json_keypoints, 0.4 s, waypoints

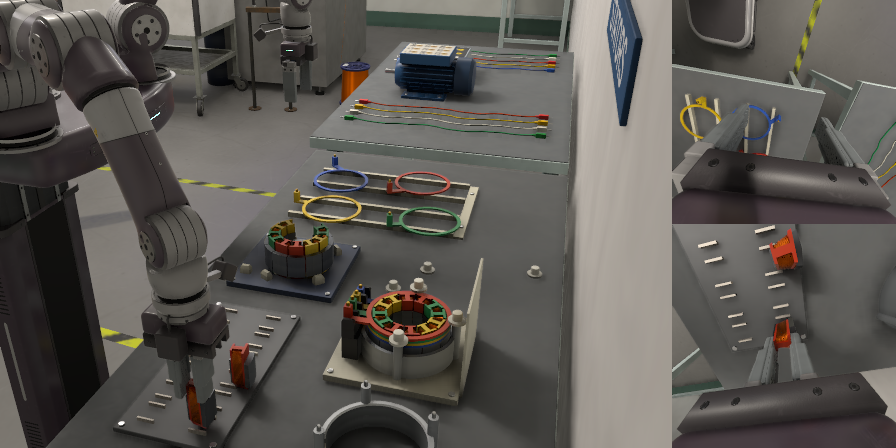R 489 -447 71, 1 0 -100, 100 0 1, 21. L 297 474 189, 0 0 -100, 0 100 0, 94. Base. Camera 893 -1087 687, -27 85 -46, 95 30 -1
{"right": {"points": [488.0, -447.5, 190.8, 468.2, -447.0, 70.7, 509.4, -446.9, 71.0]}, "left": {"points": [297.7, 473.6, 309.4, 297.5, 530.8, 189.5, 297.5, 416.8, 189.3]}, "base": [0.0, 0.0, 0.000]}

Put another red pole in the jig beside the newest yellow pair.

{"right": {"points": [487.0, -411.1, 265.7, 471.8, -413.1, 145.6, 502.6, -408.9, 145.7]}, "left": {"points": [296.9, 473.6, 309.7, 296.8, 530.7, 189.7, 296.8, 416.7, 189.7]}, "base": [0.2, 0.2, 0.000]}
